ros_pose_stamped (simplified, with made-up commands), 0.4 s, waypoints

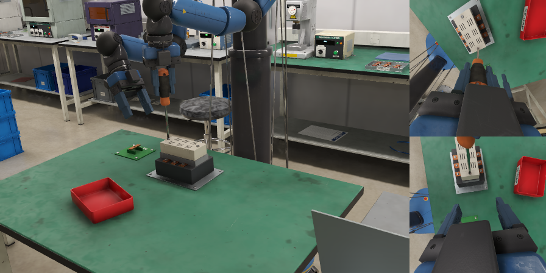R 516 -235 166, 32 45 -83, 92 -37 15, 76. L 554 -134 243, -3 -2 -100, 51 -86 0, 32. Base. Camera 1668 281 560, -90 -25 -36, -25 97 -5
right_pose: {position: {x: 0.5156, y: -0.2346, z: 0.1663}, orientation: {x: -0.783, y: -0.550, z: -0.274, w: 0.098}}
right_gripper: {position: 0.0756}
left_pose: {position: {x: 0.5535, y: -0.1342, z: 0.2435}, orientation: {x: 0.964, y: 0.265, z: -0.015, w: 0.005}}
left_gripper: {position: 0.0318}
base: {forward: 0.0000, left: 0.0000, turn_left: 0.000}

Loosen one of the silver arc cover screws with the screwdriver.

right_pose: {position: {x: 0.5156, y: -0.2349, z: 0.1659}, orientation: {x: -0.783, y: -0.550, z: -0.274, w: 0.098}}
left_pose: {position: {x: 0.5544, y: -0.1343, z: 0.2418}, orientation: {x: 0.753, y: 0.657, z: -0.012, w: 0.009}}
left_gripper: {position: 0.0003}
base: {forward: 0.0008, left: 0.0005, turn_left: 0.000}
